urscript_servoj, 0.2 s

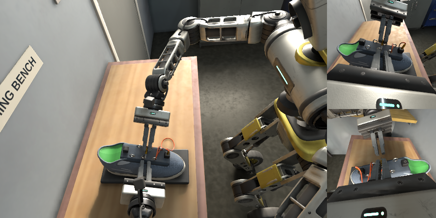R joints 84 24 -91 88 -76 26 -43, 524 101 161, 25 85 -47, 94 -10 32, 5. L joints 52 39 -36 70 -61 82 -93, 533 157 150, 2 -94 -35, -94 10 -32, 9. Torso joints 371. Base. Camera 412 414 740, 7 -62 -78, -99 5 -13
servoj([1.4714, 0.4177, -1.5834, 1.5336, -1.3313, 0.4603, -0.7477]) # right
rq_move(242) # right
servoj([0.9072, 0.6726, -0.6218, 1.2177, -1.0593, 1.4332, -1.6274]) # left
rq_move(233) # left
set_torso([0.371])
set_base([0.000, 0.000, 0.0000])

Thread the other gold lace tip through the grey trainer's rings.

servoj([1.6271, 0.3969, -1.7105, 1.5525, -1.4241, 0.5174, -0.5305]) # right
rq_move(254) # right
servoj([0.9399, 0.6659, -0.6615, 1.2227, -1.1274, 1.4072, -1.5972]) # left
set_torso([0.373])
set_base([0.000, 0.000, -0.0003])
